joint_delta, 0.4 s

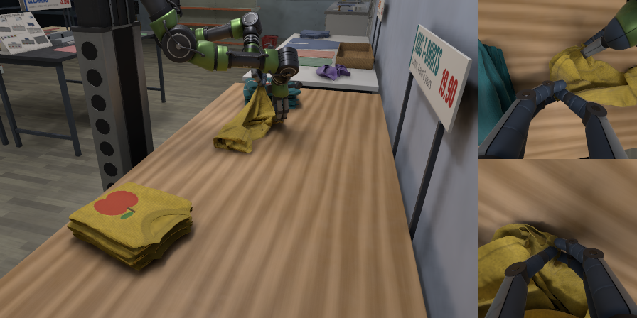R joints -24 21 65 44 -89 77, 517 67 52, 4 10 -99, 55 -83 -6, 0, tips 0 -8 145, 12 3 147, -12 4 146. L joints 10 -16 120 49 -97 74, 420 172 145, 35 -13 -93, -15 -99 8, 0, tips 0 4 144, 12 4 144, -12 -6 146. Torso joints 727. Base. Camera 736 -1169 504, -26 85 -45, 96 29 0

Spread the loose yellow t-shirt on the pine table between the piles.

R546408704510486534500t500533478i500473484m500475485 L485513516522496525500t500470479i500520486m500525486 B500500500
